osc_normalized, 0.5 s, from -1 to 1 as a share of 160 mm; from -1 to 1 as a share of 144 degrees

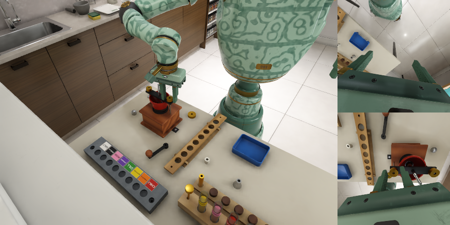R 341 -362 167, 1 1 -100, -32 -95 -1, 35. L 362 181 308, 0 1 -100, 0 100 1, 110. Base. Camera 917 -271 654, -71 -12 -70, -13 99 -4

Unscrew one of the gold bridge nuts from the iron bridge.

[-0.003, -0.001, -0.006, 0.002, 0.002, -0.416, 0.37, 0.000, 0.000, 0.000, 0.000, 0.000, 0.000, -1.00, 0.000, 0.000, 0.000]
